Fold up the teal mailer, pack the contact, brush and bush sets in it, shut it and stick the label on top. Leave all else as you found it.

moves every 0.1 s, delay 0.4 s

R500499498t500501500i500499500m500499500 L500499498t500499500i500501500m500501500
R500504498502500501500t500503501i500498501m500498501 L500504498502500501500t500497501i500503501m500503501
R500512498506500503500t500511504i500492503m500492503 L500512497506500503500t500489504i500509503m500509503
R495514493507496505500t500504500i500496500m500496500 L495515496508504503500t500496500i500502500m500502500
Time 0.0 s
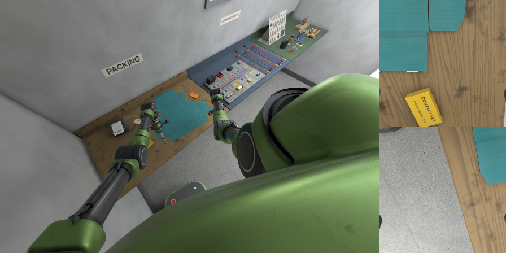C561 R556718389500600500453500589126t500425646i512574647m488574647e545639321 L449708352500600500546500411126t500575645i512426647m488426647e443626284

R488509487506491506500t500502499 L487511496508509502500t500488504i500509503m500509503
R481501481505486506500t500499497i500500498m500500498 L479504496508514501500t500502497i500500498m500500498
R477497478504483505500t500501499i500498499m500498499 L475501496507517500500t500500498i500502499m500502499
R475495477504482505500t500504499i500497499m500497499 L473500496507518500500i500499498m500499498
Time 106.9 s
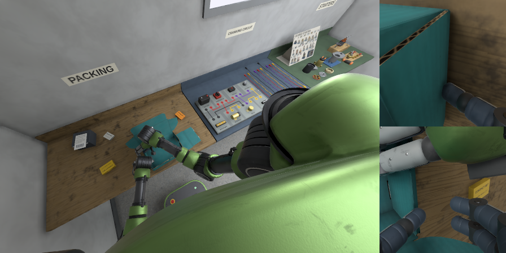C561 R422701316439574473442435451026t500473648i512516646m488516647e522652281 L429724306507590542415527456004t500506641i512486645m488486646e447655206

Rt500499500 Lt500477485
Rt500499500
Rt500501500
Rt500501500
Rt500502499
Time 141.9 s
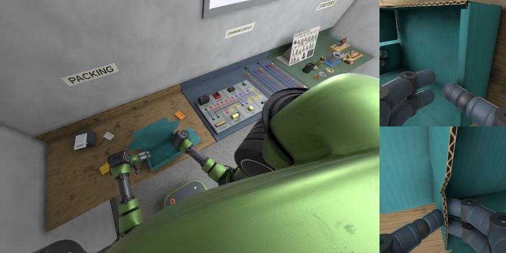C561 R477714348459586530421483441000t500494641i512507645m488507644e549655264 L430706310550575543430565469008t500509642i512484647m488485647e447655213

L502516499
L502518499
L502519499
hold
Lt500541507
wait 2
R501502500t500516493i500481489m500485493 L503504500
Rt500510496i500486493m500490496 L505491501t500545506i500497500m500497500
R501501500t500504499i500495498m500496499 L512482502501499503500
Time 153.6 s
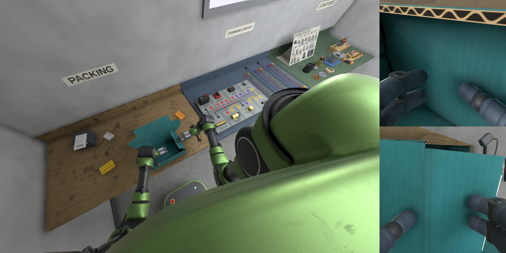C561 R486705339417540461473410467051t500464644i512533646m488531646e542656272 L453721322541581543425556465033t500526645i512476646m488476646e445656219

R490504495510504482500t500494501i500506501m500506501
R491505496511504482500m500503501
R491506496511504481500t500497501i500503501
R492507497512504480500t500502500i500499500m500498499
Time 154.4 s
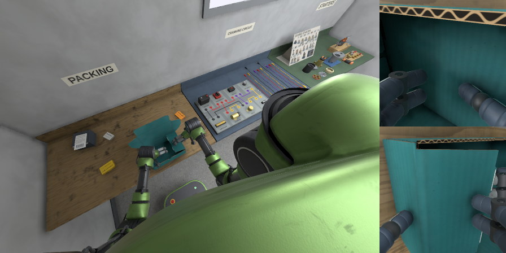C561 R482708337440578482436440452062t500459646i512539647m488538647e546655263 L453721322541581543425556465033t500526646i512476646m488476646e445656219

R497515500t500506500
R499516500502501495500m500498500
R499515501503501494500
R499514501504501492500
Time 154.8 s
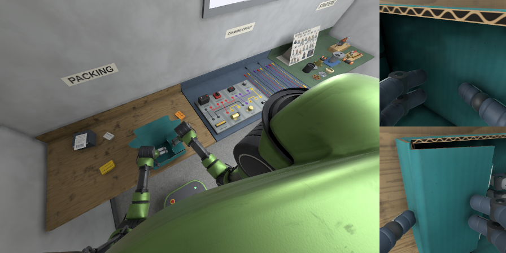C561 R481710336457590494424461448055t500464645i512536646m488534646e546655265 L453721322541581543425556465033t500526646i512476646m488476646e445656219

R499513501505502490500t500505500i500495500m500497500
R499512501506502490500t500505500
R500511501506502490500i500495500m500497500
R501510501505502490500t500505499i500496500m500497500
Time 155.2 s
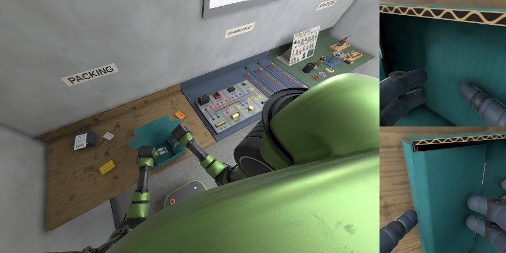C561 R481714337464593499420469448050t500466645i512533646m488532646e546655266 L453721322541581543425556465033t500526646i512476646m488476646e445656219

R501510501505502491500t500505499i500496500m500497500
R501510501504502492500i500496500m500497500
R502510501i500495500m500497500 Lt500522502
R502509502501500497500t500504500i500495500m500497500
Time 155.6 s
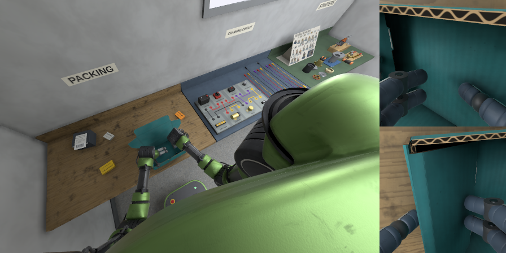C561 R481718337475597506416481448043t500470645i512530646m488530646e545656267 L453721322541581543425556465033t500525646i512476646m488476646e445656219

R503507502t500505500i500494500m500496500
R504506503500500499500t500505499i500494499m500496499
R504504503t500506499i500493499m500495499
R504504503t500507499i500492499m500494499
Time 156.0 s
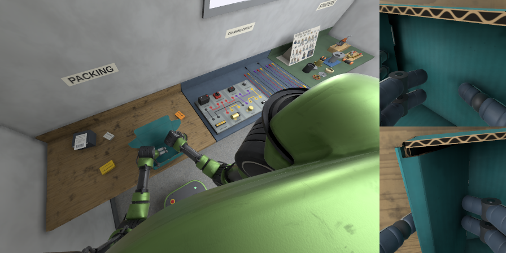C561 R482720338482598511414490449037t500473644i512527646m488526646e543656269 L453721322541581543425556465033t500525645i512476646m488476646e445656219

R504504503t500506499i500492499m500494499
Rt500506499i500492499m500493499
Rt500506498i500489497m500492498
Rt500506498i500488497m500490498
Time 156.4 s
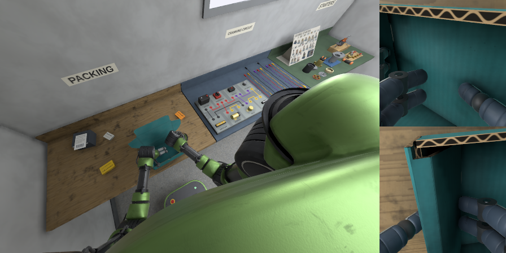C561 R483722339483598511414491449028t500479644i512523646m488523645e543656269 L453721322541581543425556465033t500525645i512476646m488476646e445656219

Rt500507498i500487497
Rm500490497
Rt500508497m500490497
Rt500509497i500487496
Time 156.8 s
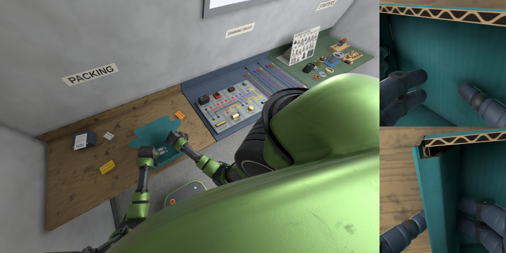C561 R484722339483598511414491449023t500482643i512522646m488521646e543656269 L453721322541581543425557466033t500525645i512476646m488476646e446656219

Rt500510497m500489497
Rt500510496i500486495m500488496 Lt500523502
R502503501t500511496i500485495
R502504501t500512496m500487496
R502505501t500512495i500484495
R502506501t500513495i500483495m500486495
R502507501
Rt500514494i500482494m500484495
hold
Rt500515493i500481493m500483494
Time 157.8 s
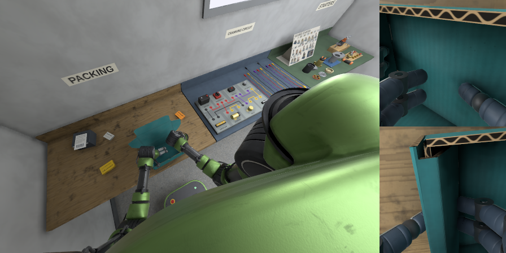C561 R484722339483598511414490449020t500483643i512521646m488520645e543656269 L453721322541580543425557466033t500526645i512476646m488476646e445656219

hold
Rt500517493i500480493m500482494
hold
R501504501t500518492i500479492m500481493
R499501499499500501500
R497497498498499503500t500510497i500489497m500490497
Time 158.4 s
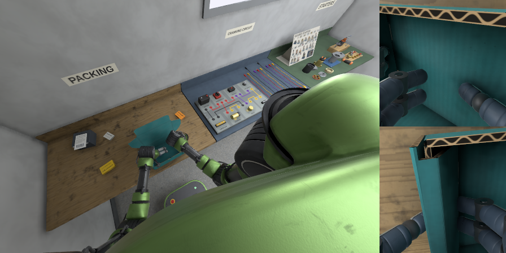C561 R484722340482598511414490449020t500483643i512521645m488520645e543656269 L453721322541580543425557466033t500526645i512476646m488476646e445656219

R496493497497499505500t500501500i500500501m500501500
R494489496496498505500t500499500i500503501m500503501
R493486495496498506500t500499499i500505500m500505500
R494489496498499503500t500503498i500501499m500501500
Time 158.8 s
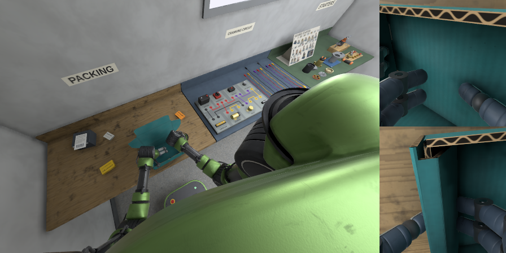C561 R483722339482598510414489449019t500483643i512520645m488519645e543656269 L453721322541581543425556466033t500526645i512476646m488476646e445656219

R496497498502501497500t500504498i500500499m500501499
R498504500504502493500t500503500i500497500m500499501
R499507500504501493500t500510498i500493499m500495499 Lt500522503
R500507501503501495500t500519494i500486497m500487497
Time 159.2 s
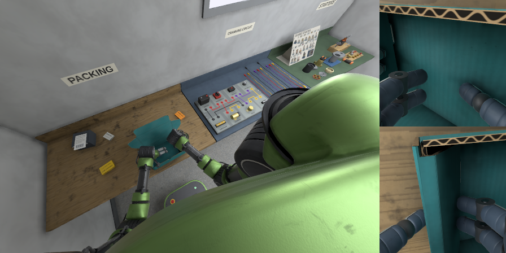C561 R482719338476597506416483448030t500476644i512524646m488522646e544656268 L453721321541581542425556465034t500526645i512476646m488476646e445656218

R501508501t500529487i500478492m500479492
R501508501t500529486i500479492m500480492
R500507501t500528486i500480492m500481492
R500506501t500527487i500481493m500482493 Lt500521502
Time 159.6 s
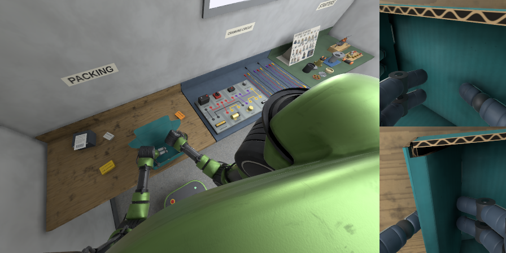C561 R482720338482598510415489449027t500477644i512521645m488520645e543656269 L453721322541581543425556465034t500526645i512476646m488476646e445656219

R501507501
R501507502t500526488
R502508502m500481493
R502508502
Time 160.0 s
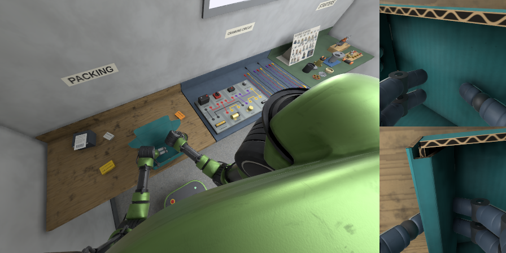C561 R483721339483598511414491449017t500482642i512517644m488515644e543656269 L453721322541581543425556466034t500526646i512476646m488476646e445656219

R502508502
hold
Lt500521502
hold
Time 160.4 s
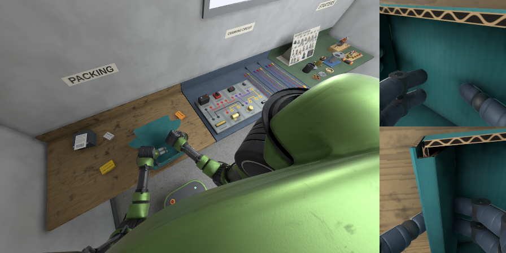C561 R483721339483598511414491449017t500483642i512517644m488516644e543656269 L453721322541580543425557466034t500526646i512476646m488476646e445656219

hold
Lt500520502
R501510502
R501511502
R501512502
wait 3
R500509501499500500500
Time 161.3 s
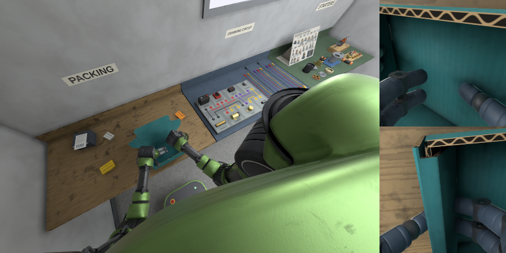C561 R484721340482598511414490449017t500484642i512518644m488517644e543656269 L453721322541580543425557466033t500526646i512476646m488476646e445656220

R498505499498499502500t500519492i500483495m500484495
R496501498497499503500t500507498i500494499m500494499
R494497497496499504500t500499500i500501500m500501500
R493493496496499505500t500498500i500502500m500502500 Lt500520503
R492491495497499505500t500502499i500501500m500501500
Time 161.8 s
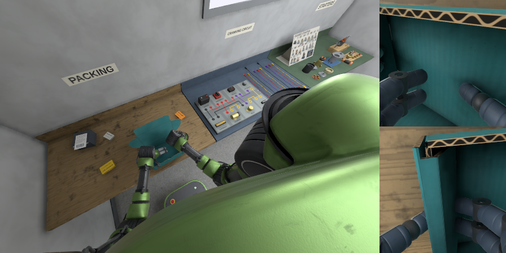C561 R483721340482598511414490449017t500484642i512518644m488517644e543656270 L453721323541580543425557466033t500526645i512476646m488476646e445656220

R494495497500500500500t500502499i500501500m500501500
R497501499503501495500t500498501i500502501m500503501
R499505500504501493500t500504500i500499501m500500501
R500507501504501494500t500511497i500494499m500495499
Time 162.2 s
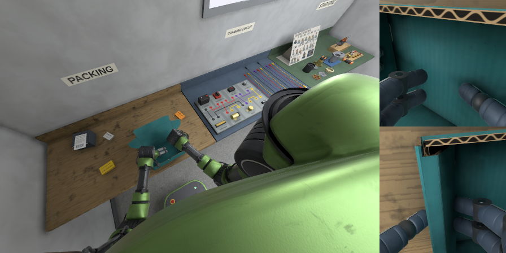C561 R482720338477597507416484449025t500478643i512520645m488518645e544656268 L453721321541581542425556465033t500526645i512476646m488476646e445656218

R501508501t500522492i500485495m500485495
R501508502501500498500t500530486i500477491m500478491
R501507501
R501506501t500527487i500481492m500481492
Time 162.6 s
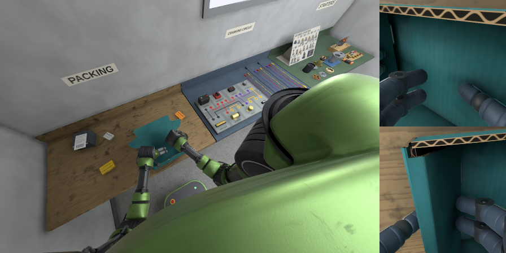C561 R482720338481598509415488449030t500475645i512522646m488520646e543656268 L453721322541581543425556465033t500525646i512476646m488476646e445656219

R501506501t500526488i500481492m500481493
R502506502i500480492
R502507502
R502507503
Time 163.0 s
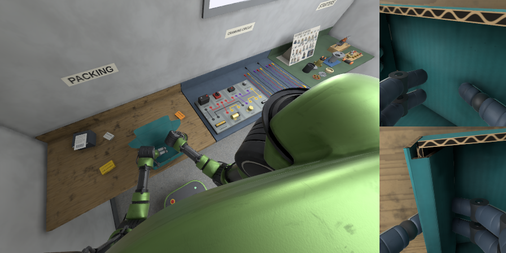C561 R483721339483598511414491449017t500481642i512516644m488515644e543656269 L453721322541581543425556465033t500526646i512476646m488476646e445656219

R502507502
R502507502
hold
Lt500521502
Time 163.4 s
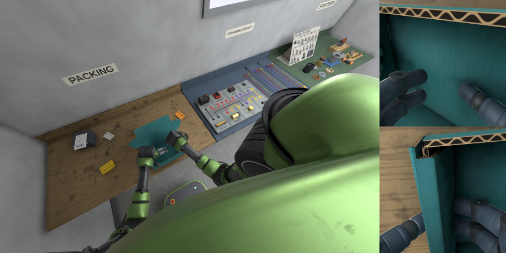C561 R483721339483598511414491449015t500483642i512516644m488515644e543656269 L453721322541581543425556466033t500525646i512476646m488476646e445656219

hold
hold
R501508502
R501509502t500522489m500480492
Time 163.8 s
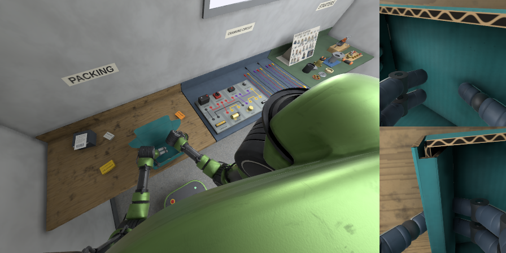C561 R484721340483598511414491449015t500484642i512516644m488515644e543656269 L453721322541580543425557466033t500525646i512476646m488476646e445656219

R501511502
hold
hold
R502511502
hold
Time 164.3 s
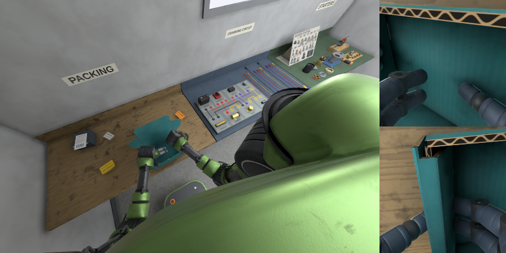C561 R484721340483598511414491449015t500484642i512516644m488515644e543656269 L453721322541580543425557466033t500525646i512476646m488476646e445656220

hold
R501508502
R501505502
R501502502
R501499502
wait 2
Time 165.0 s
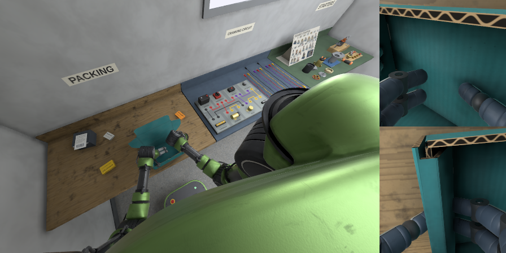C561 R484721340482598511414491449015t500484642i512516644m488515644e543656270 L453721323541580543425557466033t500526646i512476646m488476646e445656220

Rt500524489i500481493m500481493 Lt500521502
R500499501
Rt500523488
Rt500523488i500485494m500484493
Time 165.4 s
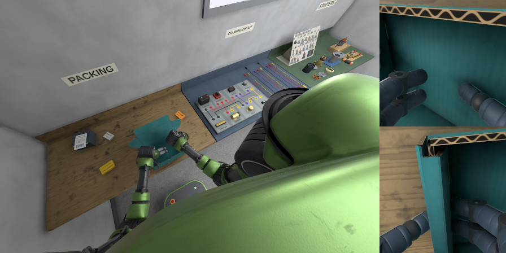C561 R484721339483598511414491449011t500485641i512513643m488512643e543656269 L453721322541581543425556466033t500525645i512476646m488476646e445656219

Lt500521502
hold
Rt500524487i500484492m500482492
hold
R499499500500500503500 L501497501500501499500t500503501i500502500m500501500
R499500500501499507500 L504479507502502498500t500491497i500508498m500508498
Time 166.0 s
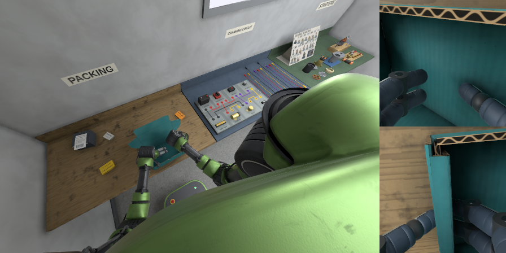C561 R484721339484598511414491449004t500488642i512509644m488508643e543656269 L453721322541581543425556465033t500526645i512476646m488476646e445656219

R500500500501498511500 L508461515504503497500t500481494i500514496m500514496
R502501499502497513500 L513449522505503497500t500470486i500521492m500521492
R503501498502497515500 L521451527504503497500t500478490i500516494m500516494
R503501498502497515500 L529460533503502496500t500509505i500494503m500494503
R503501499502497513500 L536470539501502495500t500509507i500495504m500495504
Ri500482491m500480489 L540478542500501495500t500514509i500491506m500491506
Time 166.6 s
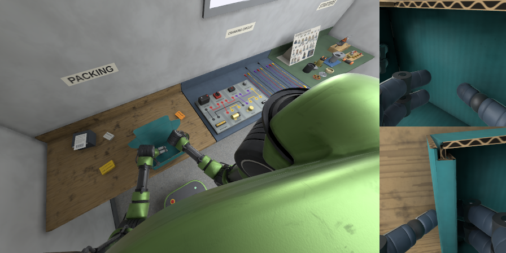C561 R484721339478597511415486448003t500489642i512509644m488509644e546655266 L454717323543580543425558467021t500519643i512482645m488482645e446655219

L543488543499501495500t500503502i500499501m500499501
L545500543498500496500t500505502i500497501m500497501
L539506534497500497500i500498501m500498501
L526506521i500498501m500498501
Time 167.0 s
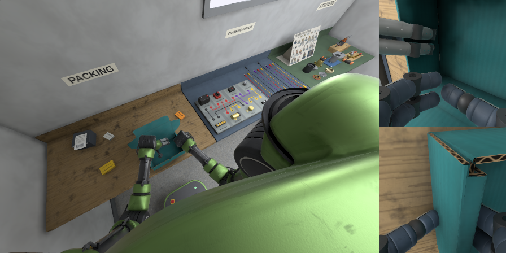C561 R484721339462592512420474445003t500490641i512510644m488510645e551655261 L462702334547576545427562471006t500511642i512488644m488488644e446655228

Rt500521488m500478488 Lt500501501
hold
hold
hold
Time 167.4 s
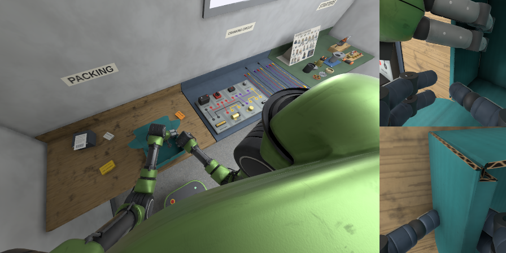C561 R485721339459591512422472444003t500490641i512510644m488510645e552655259 L477701347551575543430565470014t500516645i512485646m488485646e449652243

hold
hold
hold
L499500498
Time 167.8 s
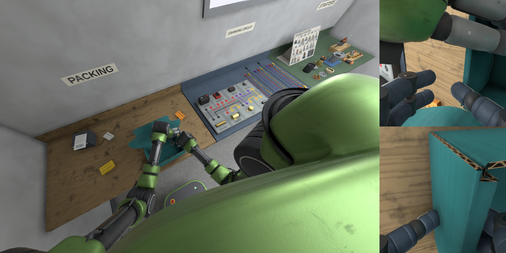C561 R485721339459591512422472444003t500490641i512510644m488510645e551655259 L480701349551575542430565470016t500517646i512484647m488484646e450651246

hold
hold
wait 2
L499503499
L498507498
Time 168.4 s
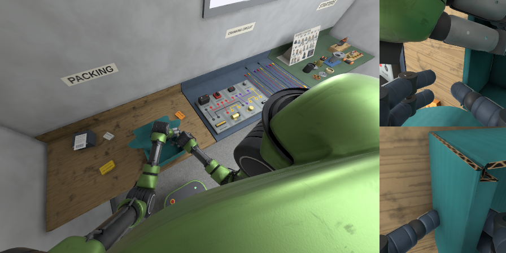C561 R485721339459591512422472444003t500490641i512510644m488510645e552655259 L479702349551575542430565470016t500517646i512484647m488484646e450651246

L498510498
Rt500520489i500481492m500477487 L498511498
L499511498
L499513498t500503501
L499514498t500506502
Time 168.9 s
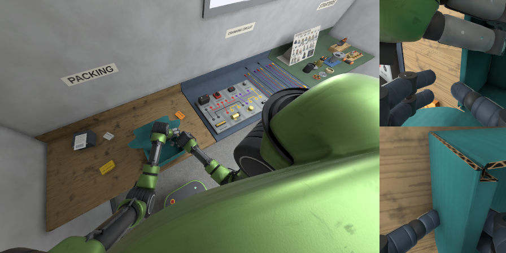C561 R485721339459591512422472444003t500490641i512510644m488510645e551655259 L479703349551575542430565470016t500517646i512484647m488484646e450651246

L500514498t500509503
L500512498t500513505
L501510498t500517507
Lt500521508
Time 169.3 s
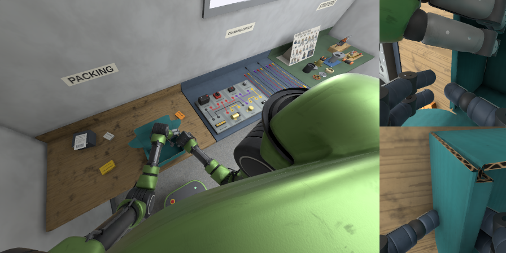C561 R485721339459591512422472444003t500490641i512510644m488510645e551655260 L478706349551575542430565470008t500509642i512484647m488484646e450651246

Lt500524509
Lt500527509
Lt500530509
Lt500532509
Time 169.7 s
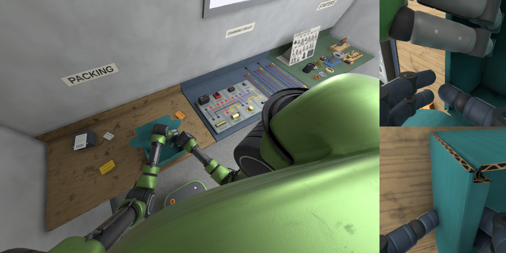C561 R485721340459591512422472444003t500490641i512510644m488509645e551655260 L478707350551575542430565470003t500504640i512484647m488484646e450651246

Lt500535509
Rt500517492i500485493m500480488 Lt500536509
Rt500511496i500489495m500484491 Lt500538509
Rt500506498i500493497m500488493 Lt500538508
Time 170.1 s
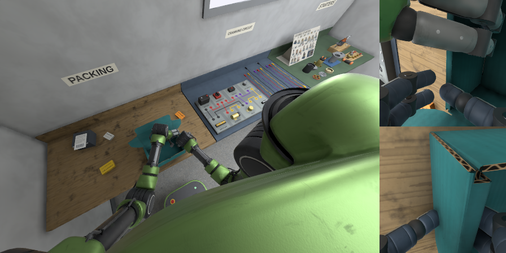C561 R485721340459591512422472444003t500490641i512510644m488510645e551655260 L478707350551574542430565470005t500506641i512484647m488484646e450651246

Rt500504500i500495499m500490495 Lt500538507
Rt500502500i500497499m500491495 Lt500539507
Rt500501501i500497499m500492496 Lt500539506
Ri500498499m500493496 Lt500539506
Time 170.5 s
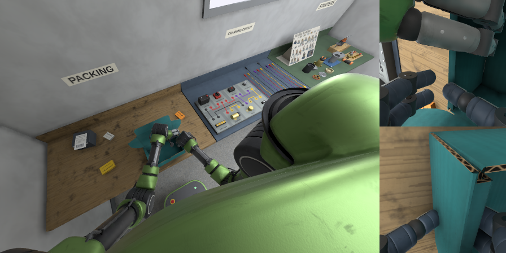C561 R484721340459591512422473444004t500489642i512510645m488510645e551655261 L478706350551574543430565470008t500509642i512484647m488484646e449651246

Rt500501501i500499500m500494497 Lt500539506
Rt500503500i500498500m500493497
hold
hold
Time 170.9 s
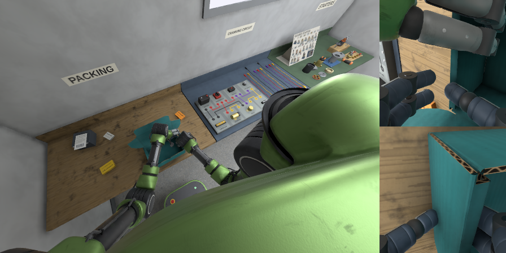C561 R484721340459590513422473444006t500487643i512511645m488510645e551655261 L478706350552574543430565470010t500511643i512484647m488484646e449651247

hold
L500516499
L500518499
Rm500493498 L500519498
L500520498
Rm500494498 L500520498
hold
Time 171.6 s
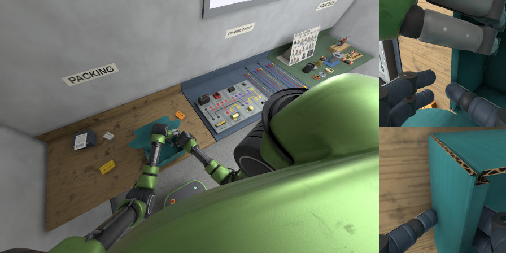C561 R484721340459590513422473444007t500487644i512511646m488510645e551655261 L478706350552574543430565470010t500511643i512484647m488484646e449651247

hold
hold
Rt500512495i500491496m500488494 L502505499
Rt500522489i500484493m500480490 L501491498
